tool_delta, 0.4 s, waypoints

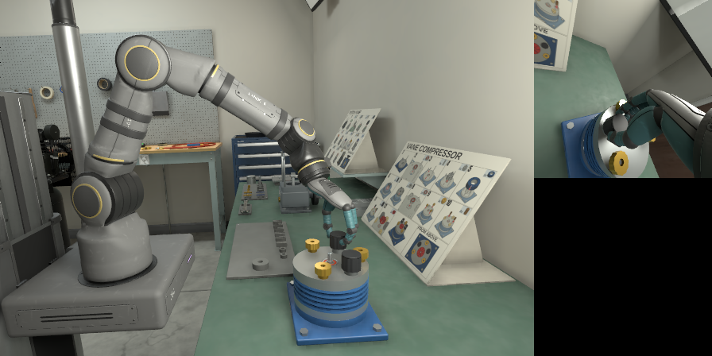R 129 237 573, -1 100 1, 58 2 -82, 26, tips 13 20 105, 20 58 106, 5 58 105. Base. Camera 368, -1 20 98, 100 4 0

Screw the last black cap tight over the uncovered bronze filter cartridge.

R501499500499501630485t502514497i499491498m500494498 B500500500
